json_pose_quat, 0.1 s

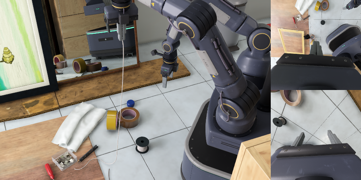R 450 -220 250, 0 0 -100, 0 -100 0, 82. L 522 154 716, 0 1 -100, -75 -67 0, 0. Camera 6 1183 1465, 31 -69 -66, -91 -41 1
{"right": {"position": [0.450, -0.220, 0.250], "rotation": [0.001, -1.000, 0.001, -0.001], "gripper": 0.082}, "left": {"position": [0.522, 0.154, 0.716], "rotation": [0.003, -0.913, 0.408, 0.001], "gripper": 0.000}}

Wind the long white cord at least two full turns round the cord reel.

{"right": {"rotation": [0.000, -1.000, 0.001, -0.001]}, "left": {"position": [0.489, 0.150, 0.671], "rotation": [-0.001, -0.909, 0.416, 0.000]}}
